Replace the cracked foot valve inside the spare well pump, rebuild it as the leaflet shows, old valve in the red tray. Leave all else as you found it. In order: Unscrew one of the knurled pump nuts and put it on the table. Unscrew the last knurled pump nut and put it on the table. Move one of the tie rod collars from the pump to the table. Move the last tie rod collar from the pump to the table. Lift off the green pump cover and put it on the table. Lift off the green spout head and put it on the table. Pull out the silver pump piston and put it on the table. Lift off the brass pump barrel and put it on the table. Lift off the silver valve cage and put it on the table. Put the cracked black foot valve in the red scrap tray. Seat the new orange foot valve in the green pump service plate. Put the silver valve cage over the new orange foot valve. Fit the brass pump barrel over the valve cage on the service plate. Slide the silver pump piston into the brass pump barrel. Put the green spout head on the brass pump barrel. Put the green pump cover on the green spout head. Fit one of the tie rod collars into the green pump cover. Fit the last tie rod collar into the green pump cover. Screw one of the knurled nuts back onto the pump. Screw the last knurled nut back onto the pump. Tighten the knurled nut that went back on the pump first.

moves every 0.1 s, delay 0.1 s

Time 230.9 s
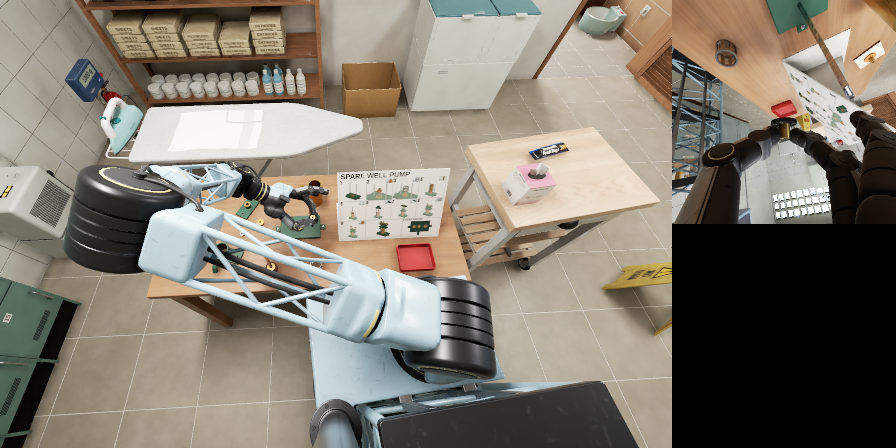C561 R481713373573568490537473589010t500483676i530594676m500517678r470594676e431582300

R537510495505519502500
R537510495504519503500
R537509494504520503500
R537509494504520502500e511501528
R537510494505519502500
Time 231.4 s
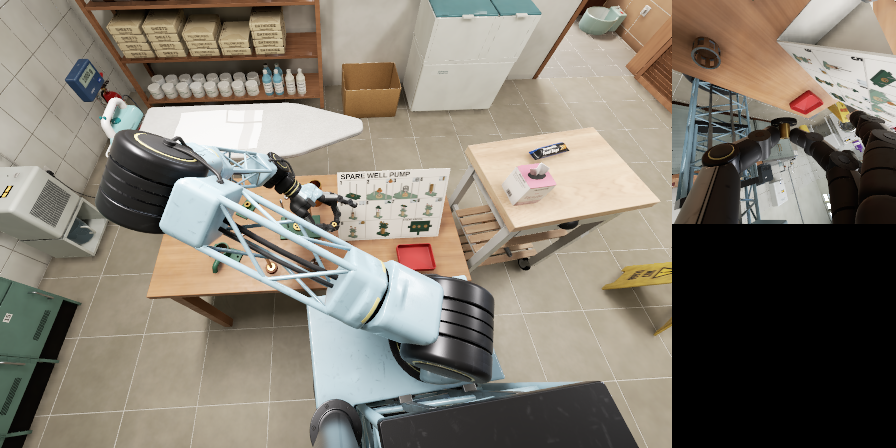C561 R499718369563572471567469568010t500483676i530594676m500517678r470594676e436583315

R536510494505519502500
R537509495505519503500
R538509495504520503500
R537509494504520502500
R537510494505519502500
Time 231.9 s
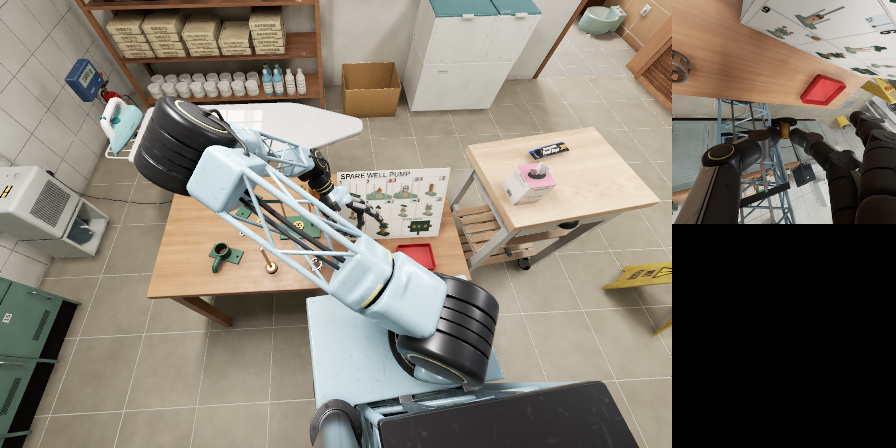C561 R518723366547577457587468538010t500483676i530594676m500517678r470594676e446582333

R537509493505519502500e525500535
R538509493505519502500e528500536
R538509494505519502500e532499537
R537510494505519503500e535499537
R537509493505520503500
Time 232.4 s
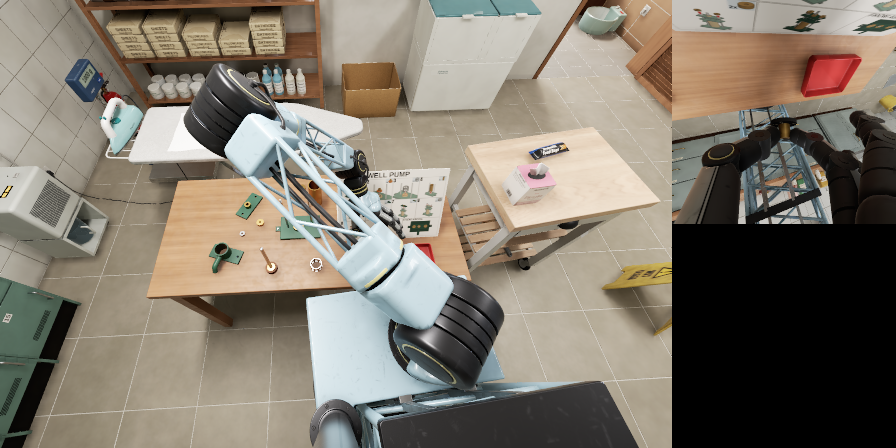C561 R537729362529582451595469503010t500483676i530594676m500517678r470594676e462582351

R538509493504520502500
R538509493504519502500
R538510493505519502500
R537509492505519502500
R537509492505520502500e551502530
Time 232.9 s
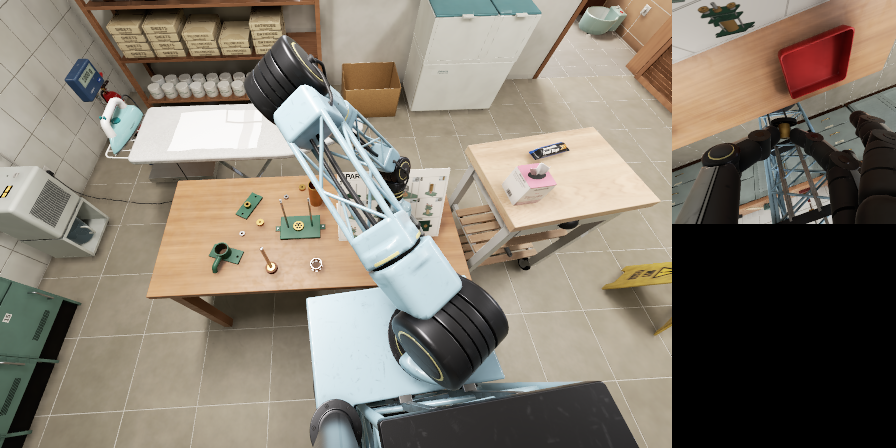C561 R555734358508587451591474467010t500483676i530594676m500517678r470594676e486582370

R537510493505520502500e552502528
R535511493505519502500e555504526
R532513493505518502500e555506523
R527519494504515502500
R520524496502510501500
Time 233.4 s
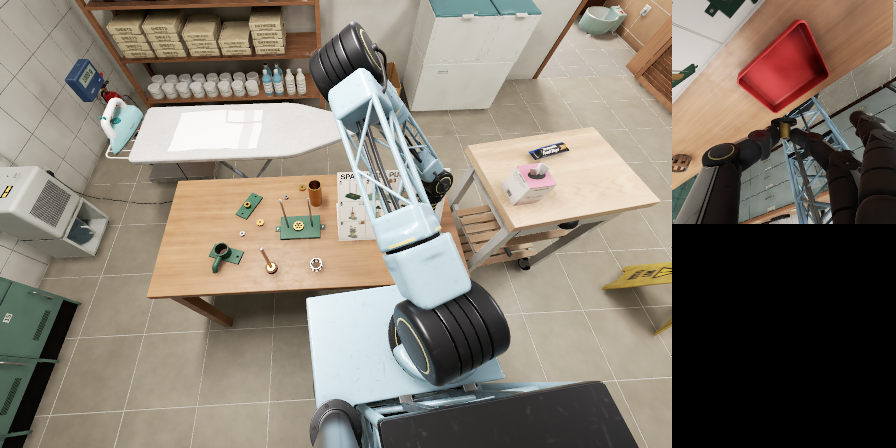C561 R572740355489591459575481437010t500483676i530594676m500517678r470594676e513586383

R512525498501505500500
R505521500
R501515499
R501508500
R501504500
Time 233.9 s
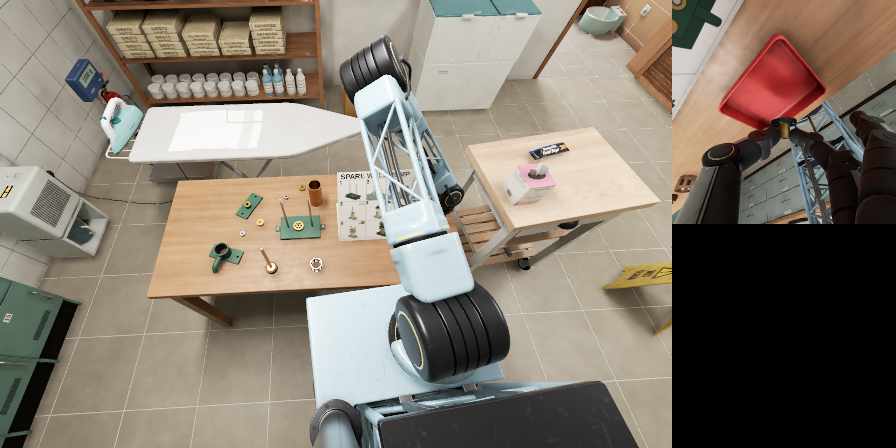C561 R577751354486591461571482432010t500483676i530594676m500517678r470594676e520593387

hold
hold
hold
hold
R499512502e500511503
R498524504e503521506
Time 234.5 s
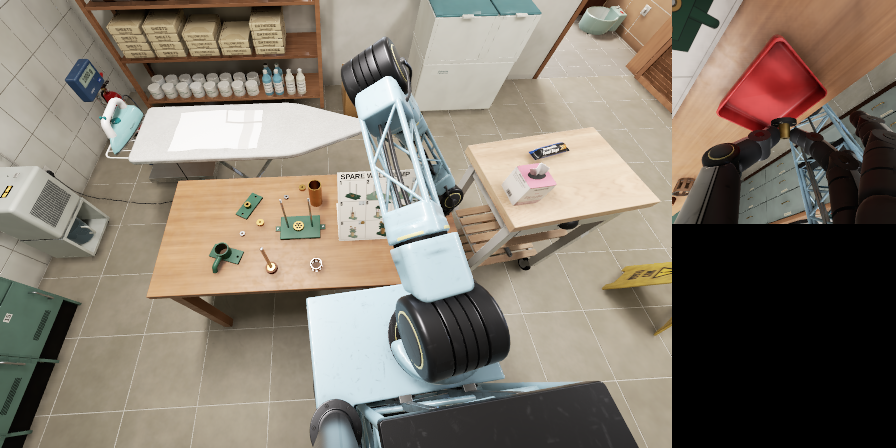C561 R577753355486591462571482432010t500483676i530594676m500517678r470594676e520595387

R498526503e504523506
R500519502e504516504
R503512501501500500500e504511503
R504508503
R506506505
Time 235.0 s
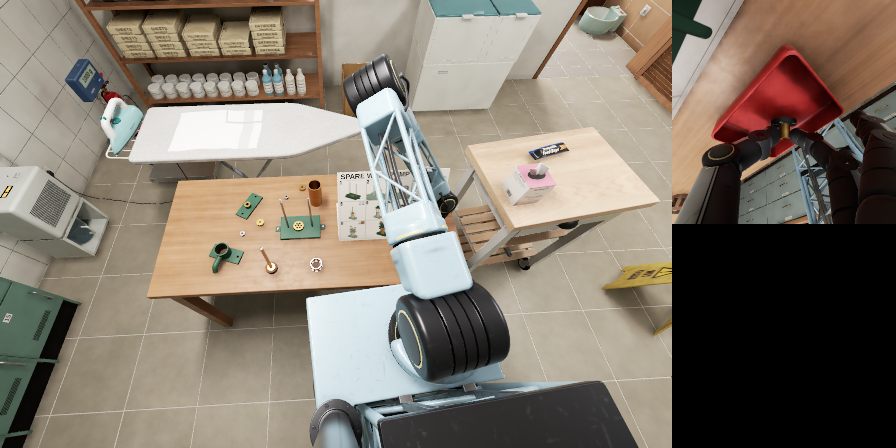C561 R577763356486591462571482432010t500483676i530594676m500517678r470594676e522604389

R506505504
hold
hold
R500501500
hold
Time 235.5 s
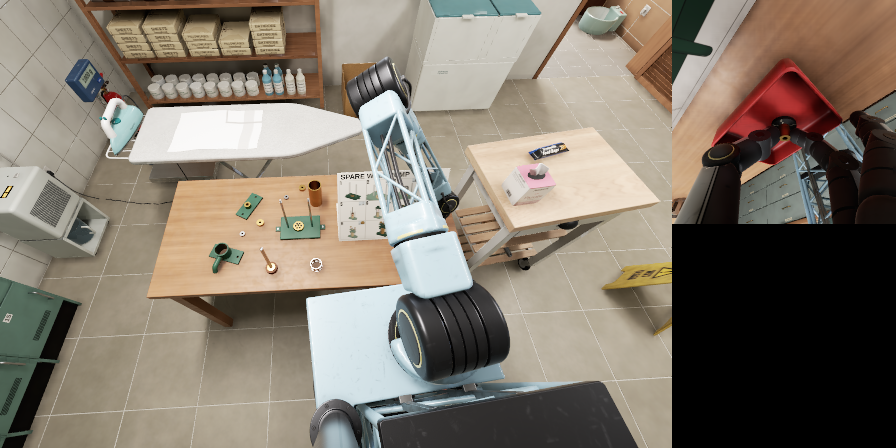C561 R579764357486591462571483432010t500483676i530594676m500517678r470594676e523605390

Rt500505498m500491497
R500500500500499500500t500502499m500497499
R500500500500498500500t500499500m500501500
hold
Rt500499500
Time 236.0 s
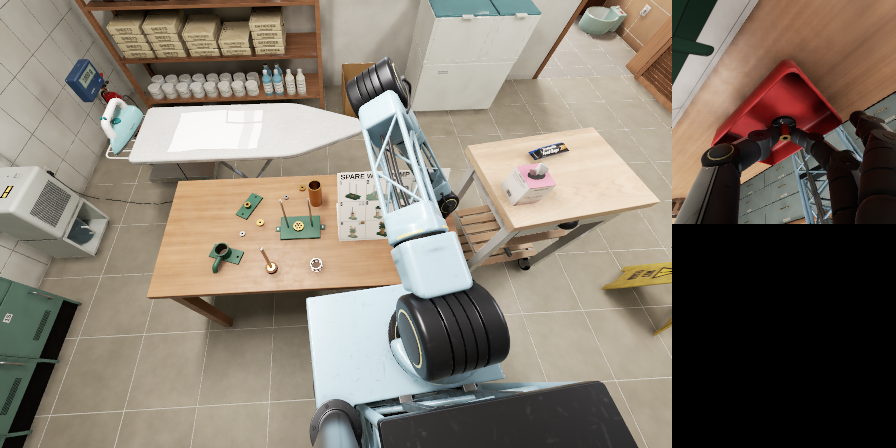C561 R579764357486591462572483433013t500482676i530594676m500519678r470594676e523605390

Rt500499500m500501500
Rt500496500i500502499m500503500r500502499
Rt500491500i500511495m500507500r500511495
Rt500491500i500516491m500507500r500520489
Ri500520488m500504500
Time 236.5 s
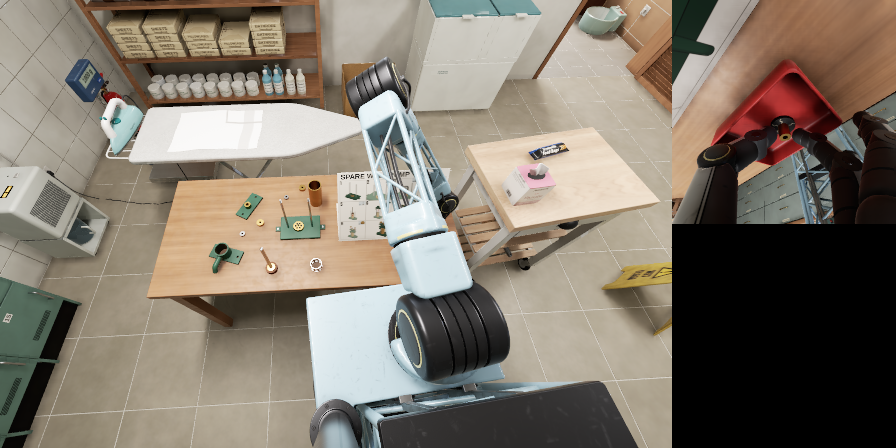C561 R579764357486591462572483433026t500475676i530603672m500524678r470604671e523605390

Ri500518488r500515490
R500499500i500514490r500511492
R500486500i500508494r500510493
R500469500i500504496r500506495
R500454500i500502498e488462489
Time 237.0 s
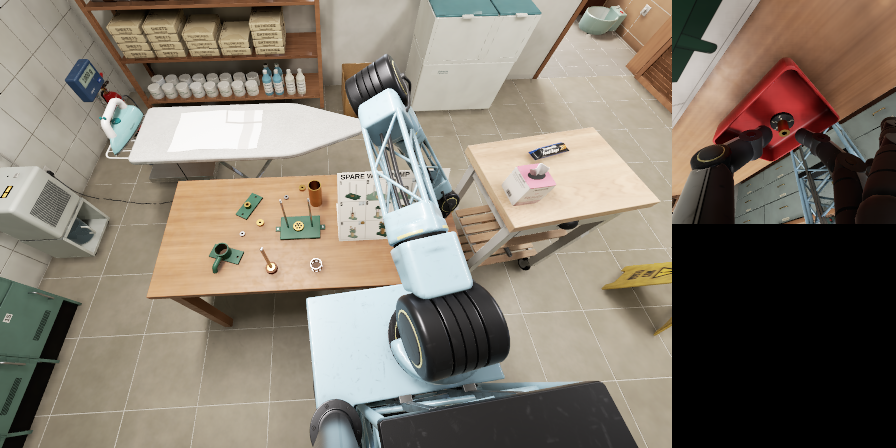C561 R579758357486591462572483433030t500472676i530623658m500525678r470624658e522600388

R500446499r500501499e485457485
R499443499r500504496e484454482
R499442499e485456481
R498442502e484457479
R497443506e483459477
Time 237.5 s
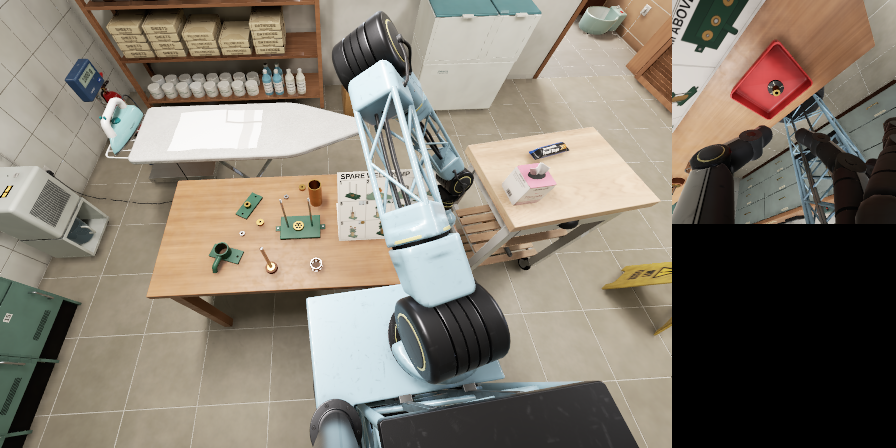C561 R578729357487592462572483433030t500472676i530624657m500525678r470622659e514576379

R495450511r500503497e482466477
R492458515498498500500e481475480
R490468519496492500500e477486484
R489475521495486500500r500505496e474495487
R488481524494482500500
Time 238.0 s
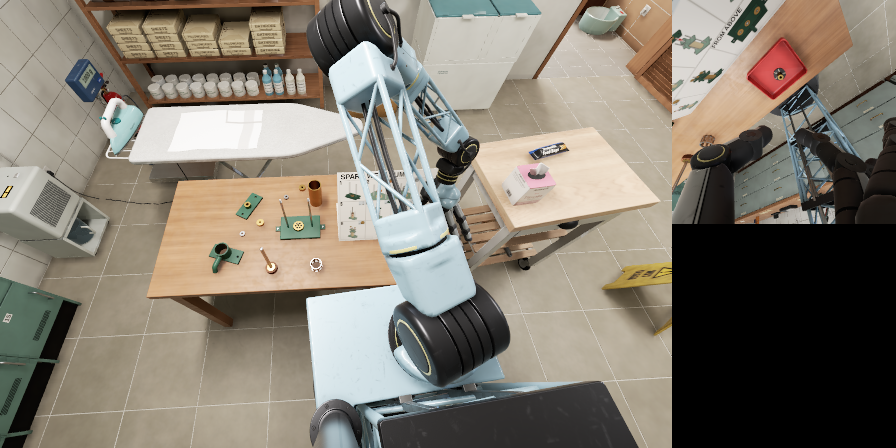C561 R575709365491590458579481441030t500472676i530624657m500525678r470622659e503564369

R487483527493481500500r500503497
R485486530493481499500
R483488533494481499500
R482490534494480500500
R483491535494480500500
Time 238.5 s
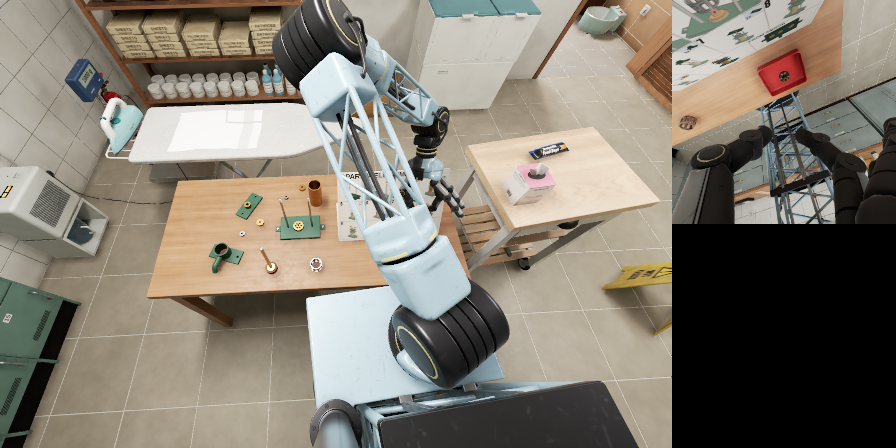C561 R568701380508585448593475473030t500472676i530624657m500525678r470625656e491566365

R483491535494481499500e479514496
R482491534494481499500e480514496
R481491534494481499500e484513497
R482491534494481500500e486512497
R483490534494482500500
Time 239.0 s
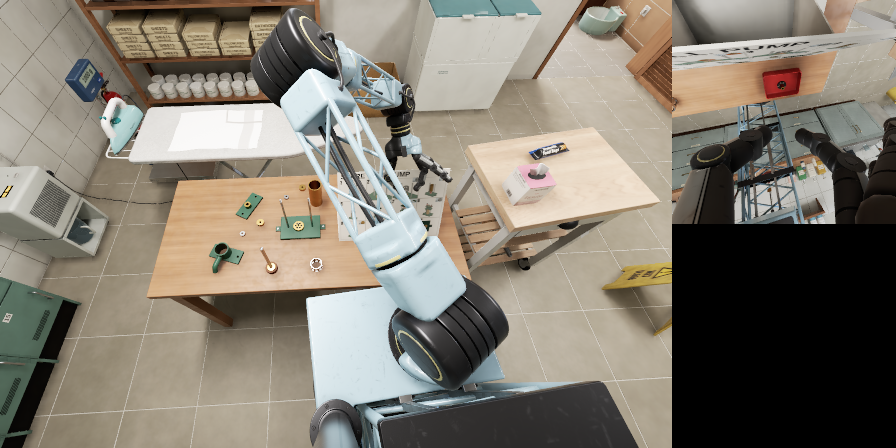C561 R559696398527579445596473509030t500472676i530624657m500525678r470625656e481573363

R483491533494482499500
R482491533494481499500
R482491533494481499500
R483491533495481500500
R483491533495481500500
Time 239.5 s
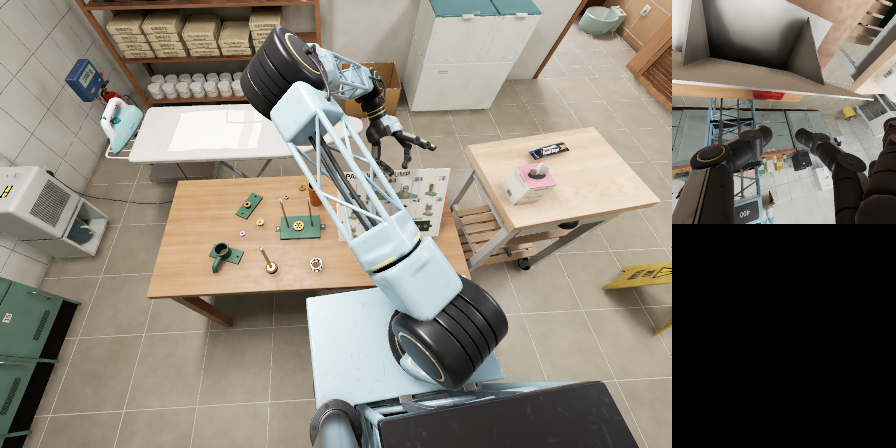C561 R550691416546573450587475543030t500472676i530624657m500525678r470625656e477578362

R483490533494481499500
R482490533494481499500
R482491533494481499500
R483491532495481500500
R485494530495481499500
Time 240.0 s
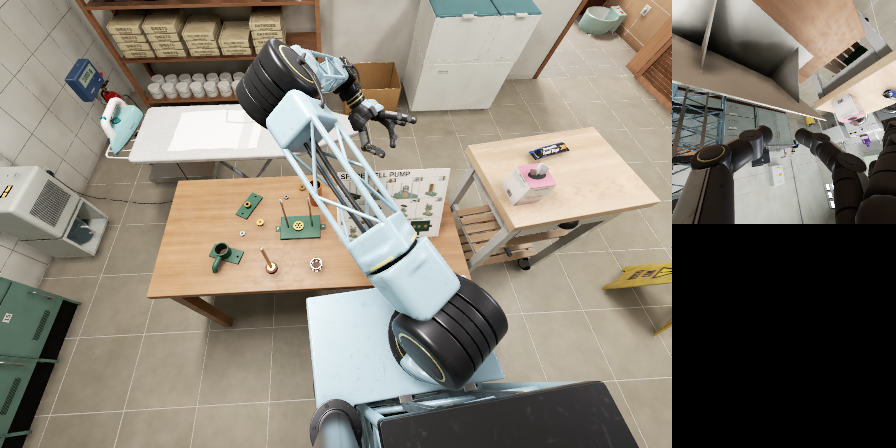C561 R542686433562568461567481572030t500472676i530624657m500525678r470625656e474583362

R486496529495481499500e492511499
R487502525494481499500e491512498
R488505523494482499500e493510498
R489511520496485500500e494512500
R490517519497489500500
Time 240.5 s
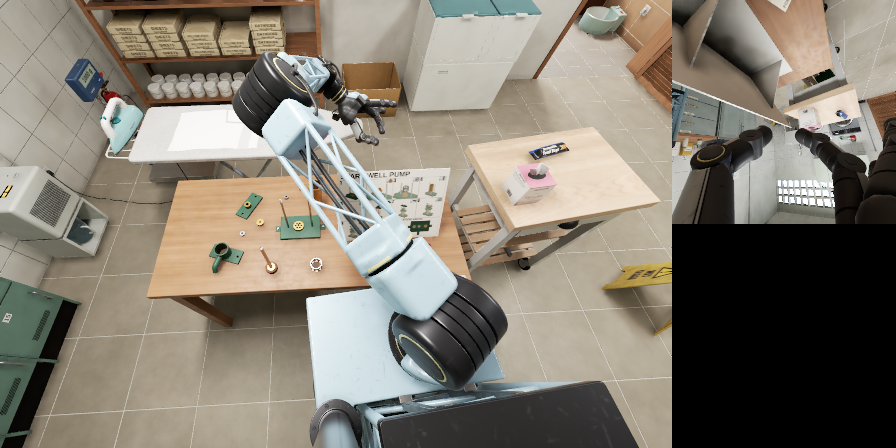C561 R535687447573564475541489591030t500472676i530624657m500525678r470625656e470588362

R492532516
R494544514500498500500
R497538508
hold
R500501499
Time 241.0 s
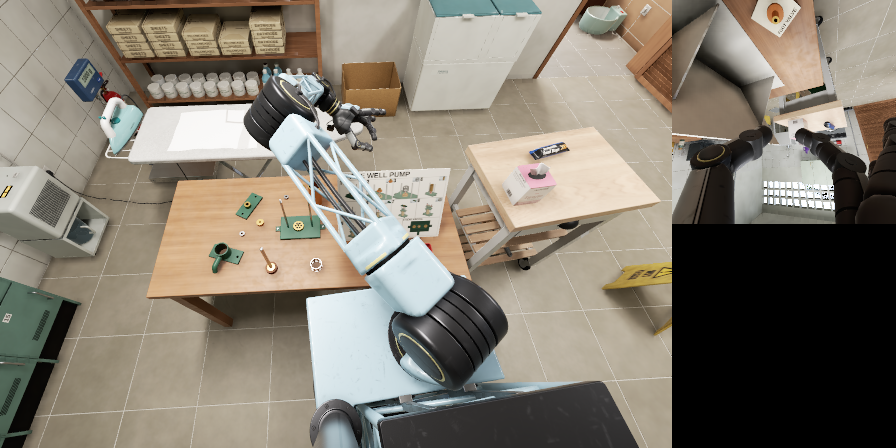C561 R533703452574564478536490593030t500472676i530624657m500525678r470625656e471601366

hold
R500502500
R500519501
R500540500
R501556500
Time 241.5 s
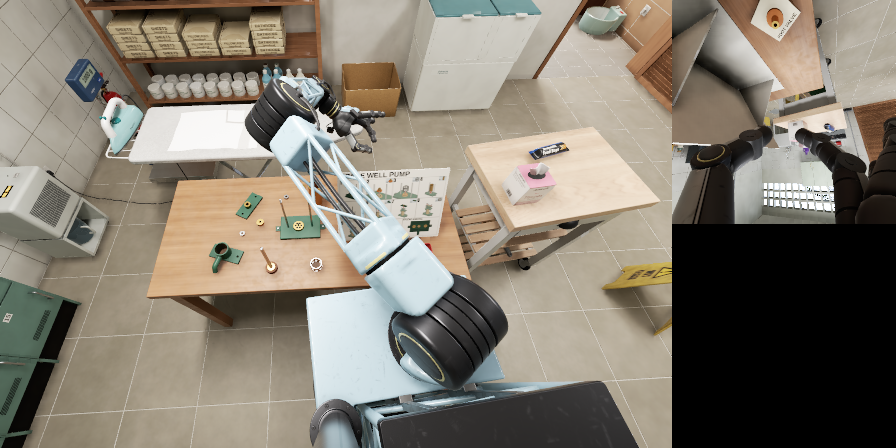C561 R532710452574564478536490593030t500472676i530624657m500525678r470625656e472606368

R500559500
R501558500
R500557500
R500557500
R500556500
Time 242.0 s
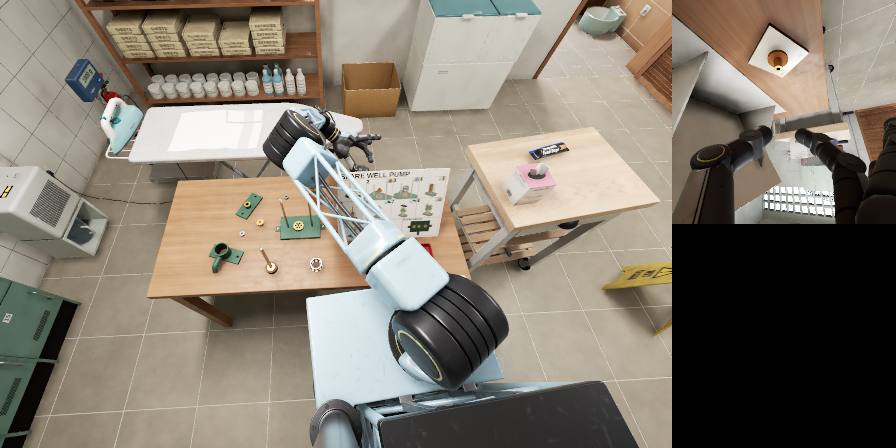C561 R532740452574564478536490593030t500472676i530624657m500525678r470625656e476629373

R500545500
R501532500
R500517500
R500510499
hold
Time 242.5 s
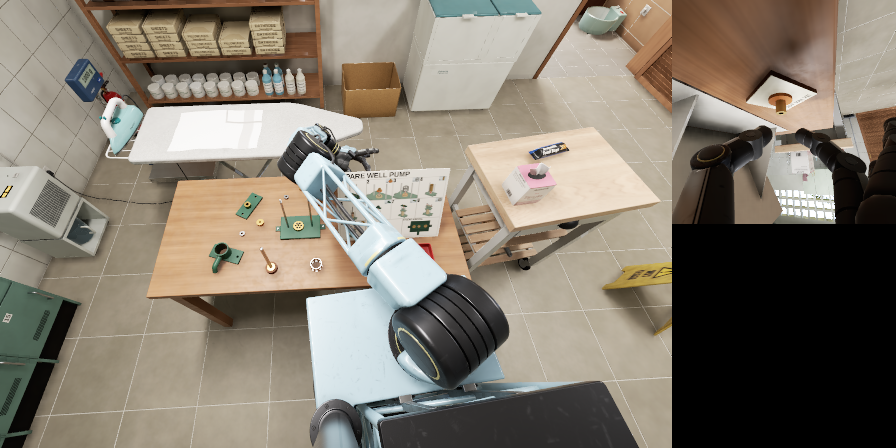C561 R532755452574564478536490593030t500472676i530624657m500525678r470625656e480642374

R500501500
hold
R500500500
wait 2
R500509499
R500517498
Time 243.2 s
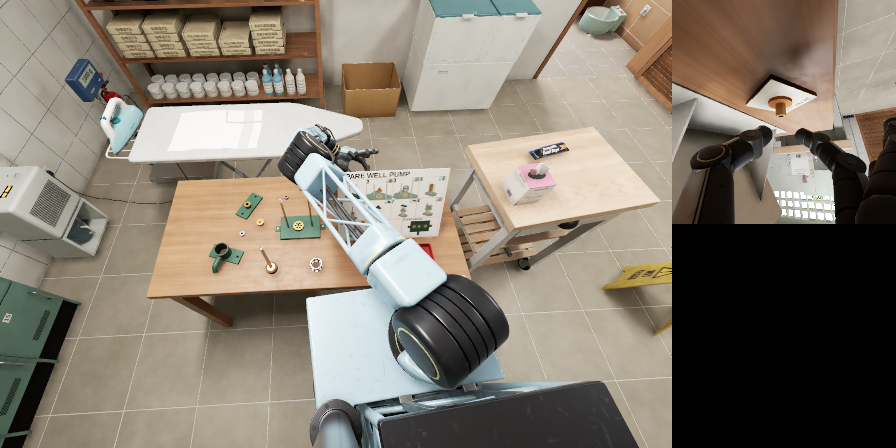C561 R532757452574564478536490593030t500472676i530624657m500525678r470625656e480643374

R501520498
R501515500t500502500m500498500
R501509500t500505500m500494500
R500506500t500505500
Rt500505500m500494500
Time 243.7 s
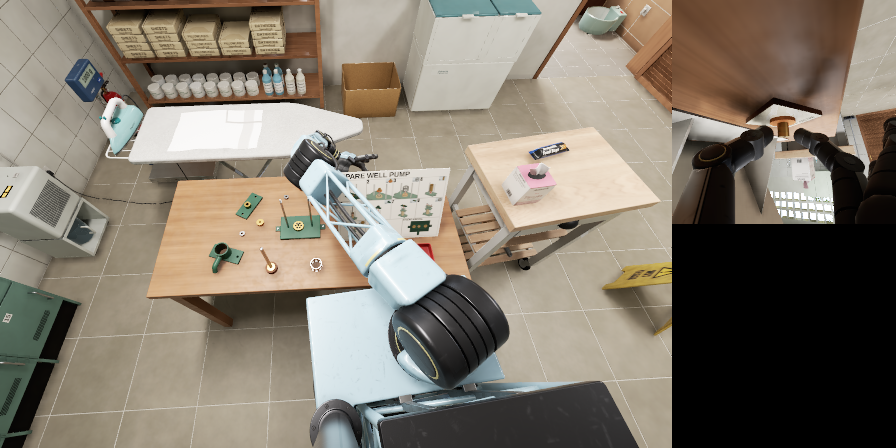C561 R533764452574564478536490593022t500476676i530624657m500521678r470625656e483649374

Rt500505500m500494500
Rt500505500m500494500
Rt500505500m500494500
Rt500501500m500499500
Rt500503499i500499501m500495498r500498502
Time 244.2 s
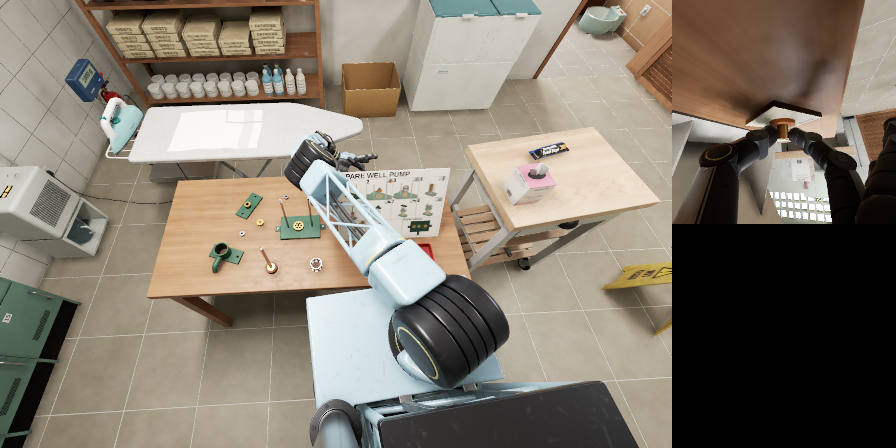C561 R532764452574564478536490593012t500480676i530624657m500516679r470625656e483649374

Rt500505497i500494505m500490495r500493506
Rt500507497i500493506m500487495r500493506
Rt500507497i500492506m500489495r500492506
Rt500508497i500492506m500489496r500492506
R501497500i500492506r500492506
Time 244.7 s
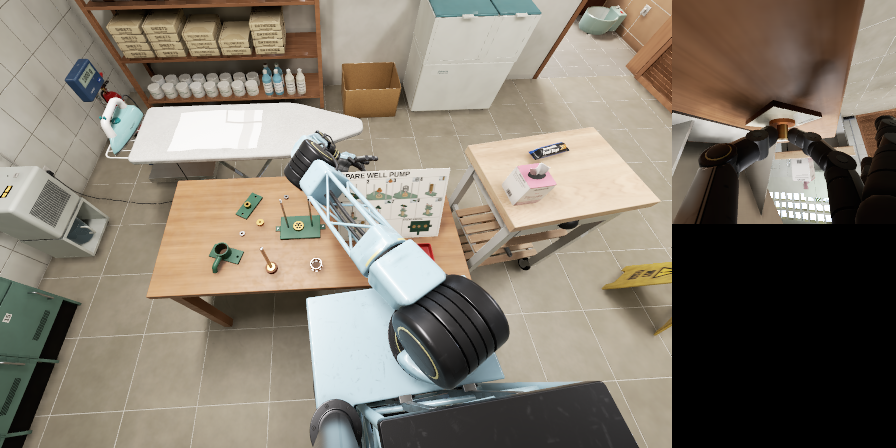C561 R532764452574564478536490593010t500481676i530615664m500514678r470616664e483649374

R501483500i500492505r500492505e491486497
R499466500i500492505r500492505
R496452499i500492505r500492505
R493447496i500492505r500492505
R486446493500498499500i500492504r500492505
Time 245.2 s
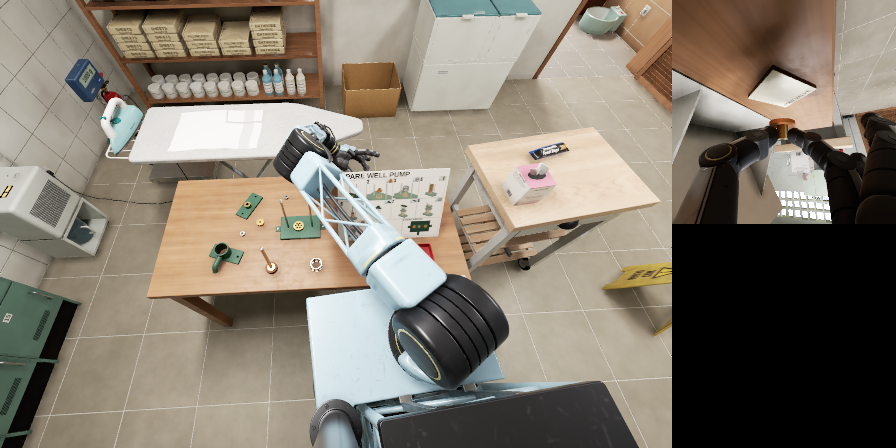C561 R531747451573564479536490593010t500481676i530603672m500514678r470603672e476633372

R478449490500496499500i500493504r500494503
R469454487500493499500i500494503
R463460484499490500500
R458467481499489500500r500497501
R454472479500489499500
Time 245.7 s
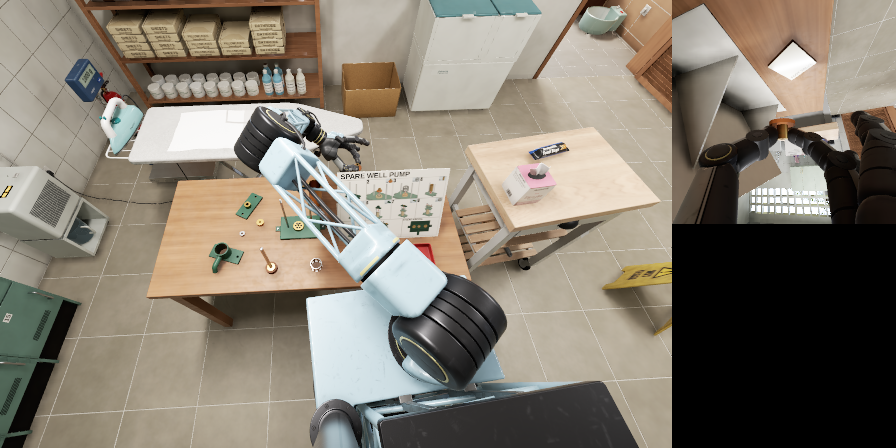C561 R515724444576565489523490597010t500481676i530595676m500514678r470597676e459610359

R453475478500489499500e467476461
R454475478499489499500e470476459
R456475475499489500500
R457475472500489500500
R459475469500489500500
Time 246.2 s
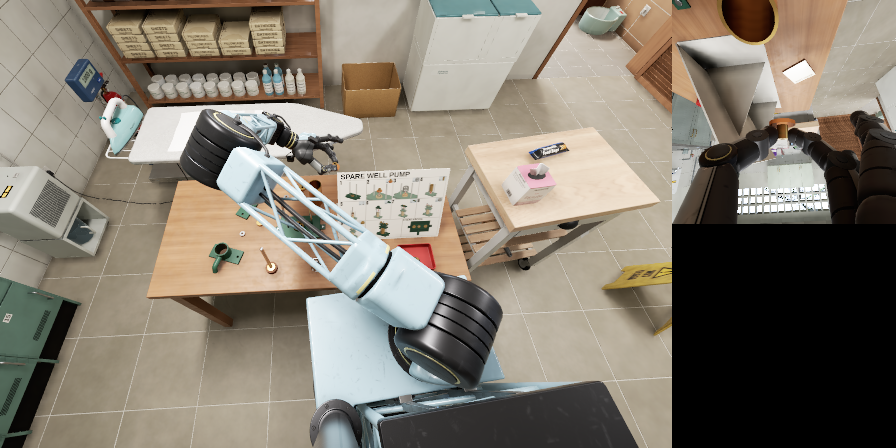C561 R492712433576564505502489599010t500481675i530595676m500514678r470595676e444596337

R461475466500489499500
R464475464500489499500
R466476461500490500500
R468475459499490500500
R469477459499489500500
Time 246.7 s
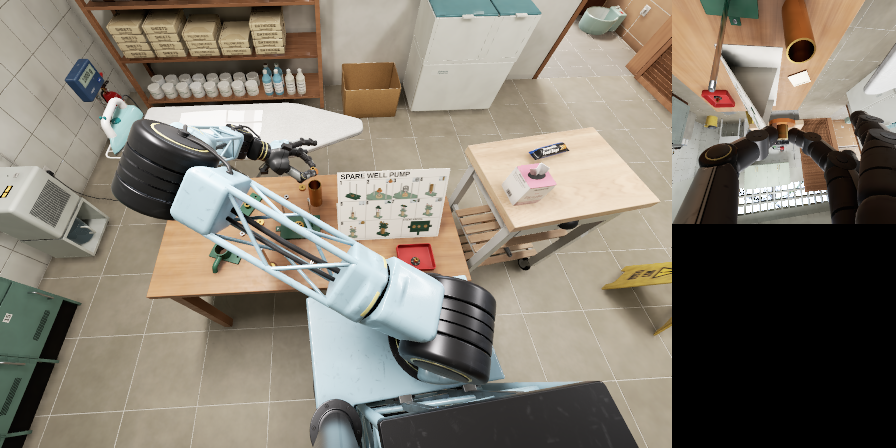C561 R473699414574564520483489598010t500481675i530595676m500514678r470595676e436580312

R469483458500488499500
R470493458500487499500
R474512465500490499500
R481530475500495500500
R490546487
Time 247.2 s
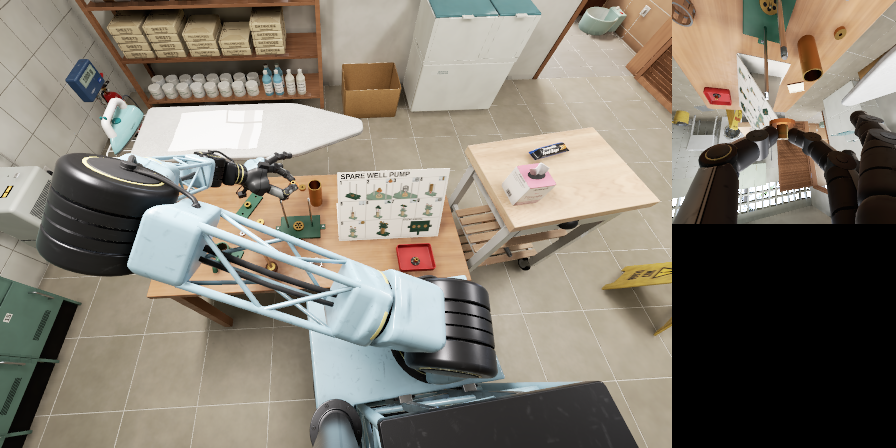C561 R459700396569564534465489593010t500481675i530595676m500514678r470595676e431576291

R495553495e486540505
R500556499e486546509
R500556500
R500557500
R501557500
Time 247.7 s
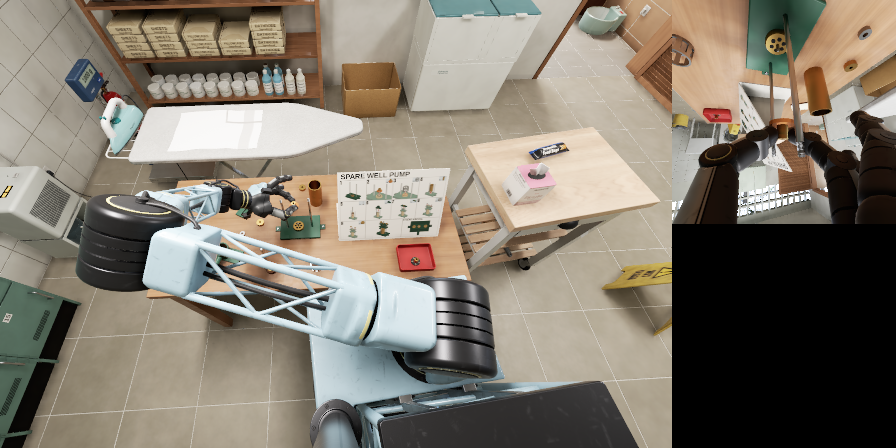C561 R458731394570563533465489593010t500481675i530595676m500514678r470595676e425599295

R501556500
R500553500
R500541500
R500527500
R500514500
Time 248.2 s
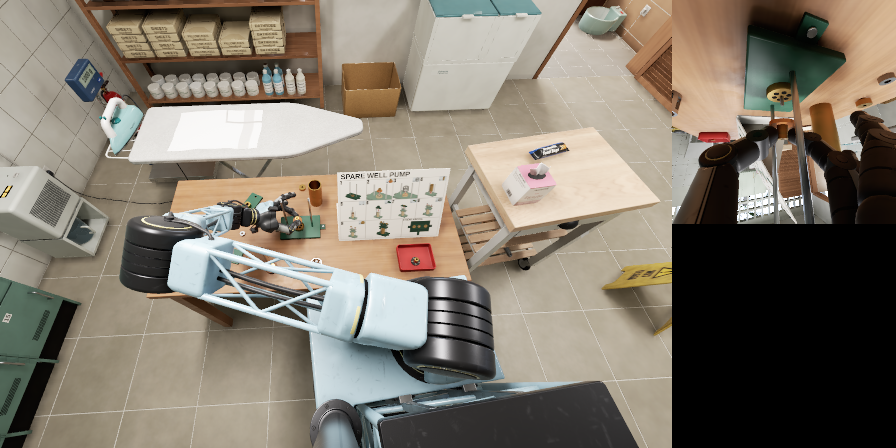C561 R458752394570563533465489593010t500481675i530595676m500514678r470595676e424618299

R500507500
R500503500
hold
hold
hold
hold
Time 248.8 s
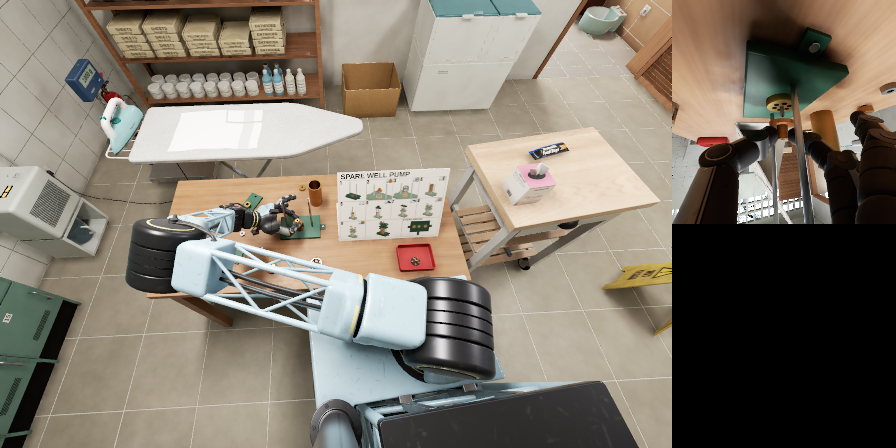C561 R458754394569564533465489593010t500481675i530595676m500514678r470595676e423619300

R500501500499500500500
R500503501
R500505501498500500500
R500506500
R500506500
R500506500499500500500
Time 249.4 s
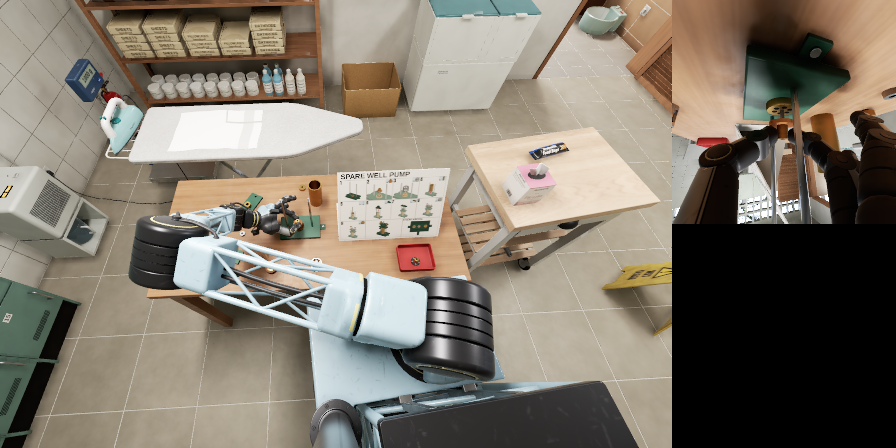C561 R458756394569565532465491593010t500481675i530595676m500514678r470595676e424621302

R500506500
R501506500
R501506500
R500505500
R500505500
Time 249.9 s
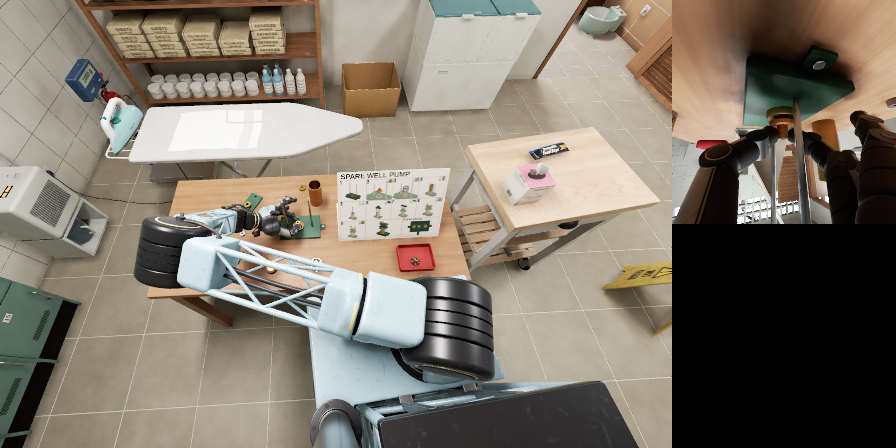C561 R458760394569565531465492593010t500481675i530595676m500514678r470595676e424623303

R500504500
hold
R500499500
hold
hold
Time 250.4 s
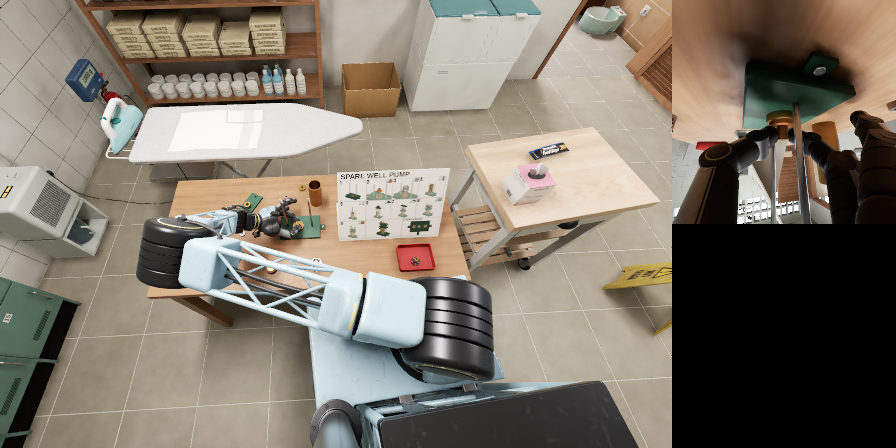C561 R457760394569565531465492593010t500481675i530595676m500514678r470595676e424624303

R501500500
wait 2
R500500500500499500500t500504499m500495499
R500500500500498500500t500501500m500499500
Rt500499500m500501500
hold
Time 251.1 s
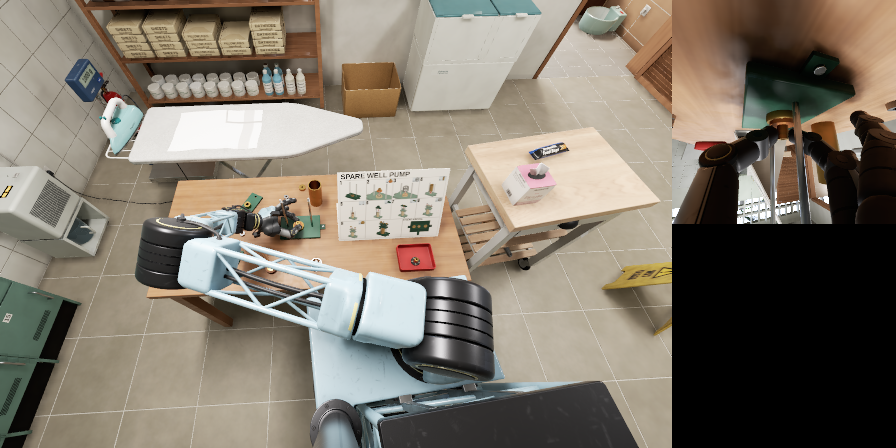C561 R457760394569565533464492593012t500480676i530595676m500515678r470595676e424624302

Rt500499499m500500499
Rt500498500m500501500
Rt500494500i500502499m500505500r500502499
Rt500491500i500515492m500510500r500515492
Rt500493500i500520488m500508500r500520489
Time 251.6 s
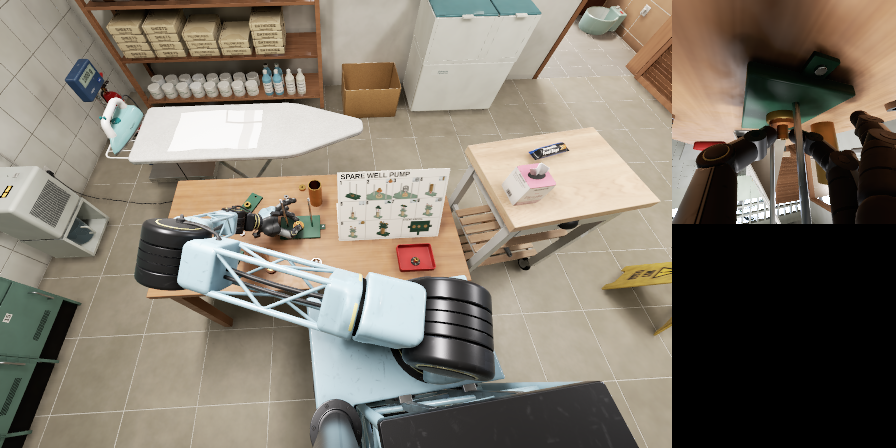C561 R458760394569565533463492593019t500476676i530596676m500519678r470596676e424624302

Rt500497500i500520487r500520488
R496496500i500515489m500502500r500515489
R483486499t500497500i500510492m500505500r500510492
R470476498t500493500i500506495m500508500
R461468497t500490500i500504497m500510500r500505496
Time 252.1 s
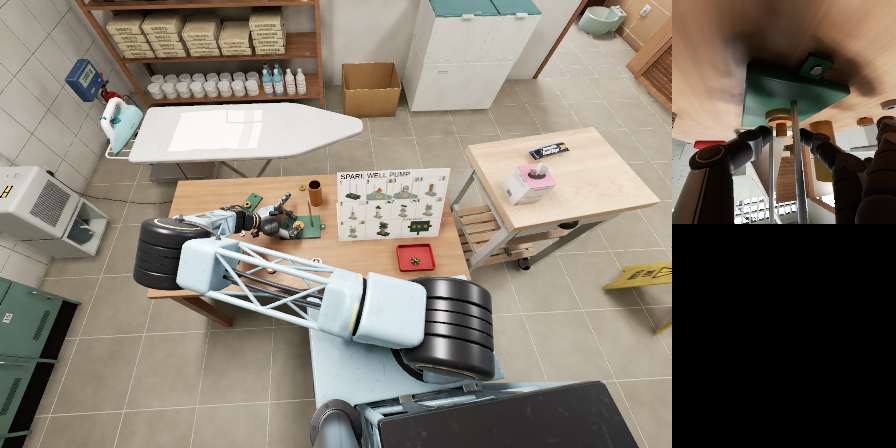C561 R453757394569565533463492593034t500470676i530622659m500527678r470621661e424620301

R463465494t500489500m500510500
R471461487500498500500
R486459477501497500500t500496500r500502498
R501458468501495500500
R512460463500494500500
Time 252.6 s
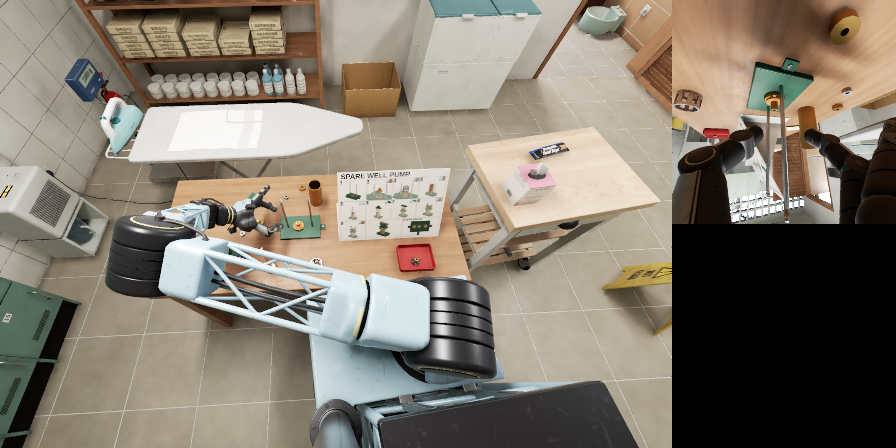C561 R439737387567565535461491591056t500459676i530625657m500539678r470623659e423603289

R516461462500494499500
R518460463500495499500r500503497
R520460465501495499500
R524459468501494500500
R527459470500494499500
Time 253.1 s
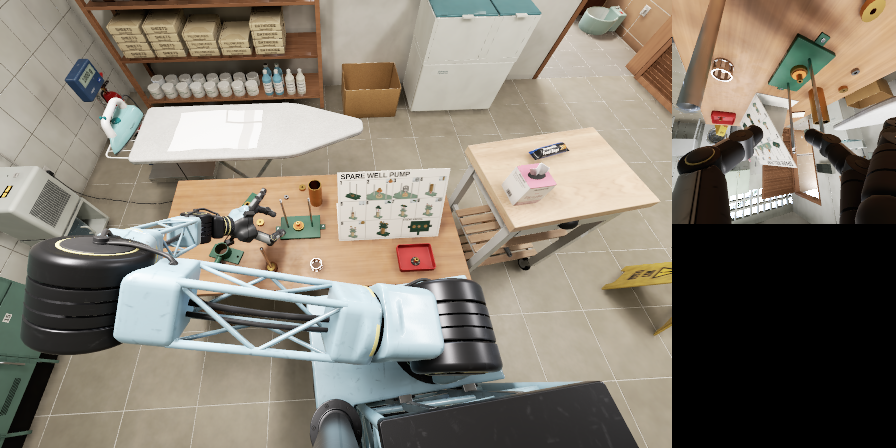C561 R448717369563565543450490586056t500459676i530625657m500539678r470622659e428580267

R529459473500495499500
R532460477500495499500
R535461479501494499500
R539463480501494499500
R539472482501494499500
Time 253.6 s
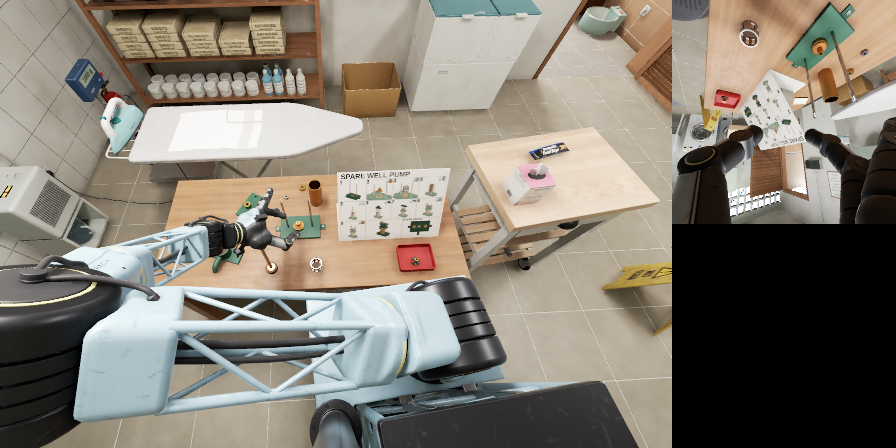C561 R464696356557565551441490580056t500459676i530625657m500539678r470622659e440558249

R535488485500494499500
R528510488500496499500
R518532492
R509548496
R503555499500500500500
